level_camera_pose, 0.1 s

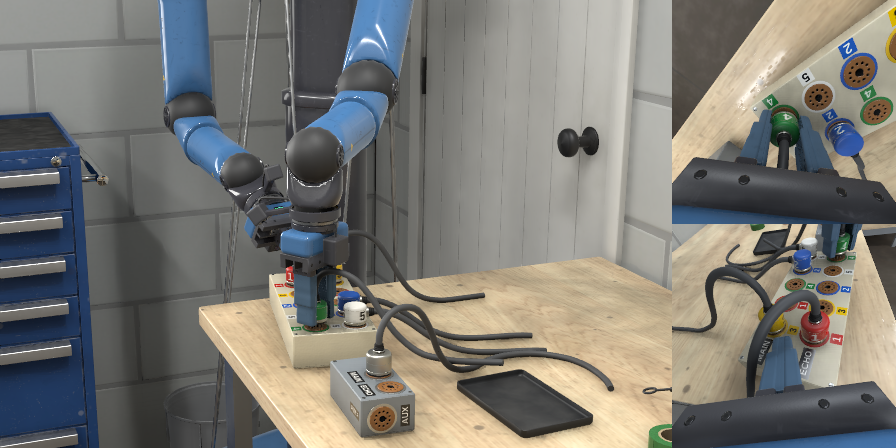R -48 538 1705, 50 50 -71, -81 -1 -58, 0. L -30 532 1469, 0 100 0, 59 0 81, 30. Camera 608, 0 27 96, 100 0 0
R488634676550550429419499442000 L493633617500600500559500581030

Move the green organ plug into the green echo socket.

R488641677549556433419500441001 L493638617500600500559500581015
